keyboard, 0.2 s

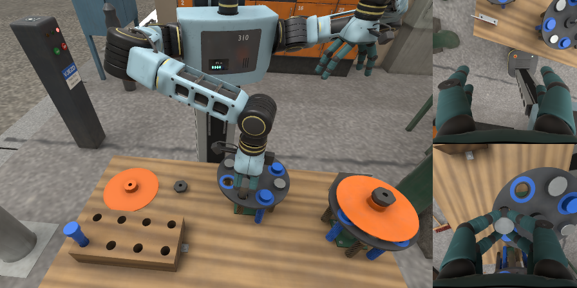R 86 484 356, 0 100 0, 21 0 98, 8, tips 19 -13 129, 19 11 129, -19 9 128, -19 -11 129. L 361 280 597, 0 100 0, -98 0 -19, 112, tips 19 66 131, 19 -66 131, -19 -66 131, -19 66 131. Base. Camera 1441, 1 69 72, 100 -2 0

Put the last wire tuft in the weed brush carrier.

R> f20 w1 x8
